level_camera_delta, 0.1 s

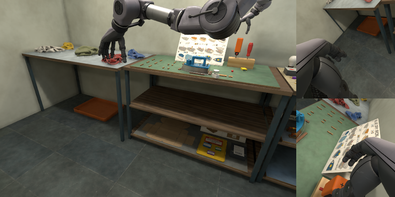R 713 79 1357, -1 100 -7, -86 3 51, 62, tips 15 9 124, 24 85 125, 5 85 125, -14 86 121, -35 83 111. L -140 156 749, 0 100 0, 70 0 -72, 96, tips 15 12 123, 26 -105 124, 5 -106 125, -16 -106 122, -40 -102 103. Base. Camera 1141, 0 43 90, 100 -1 0

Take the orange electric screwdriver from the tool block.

R511499511506495500501t500499500i500501500m500500500r500500500l500504498 L500500500 B500500500
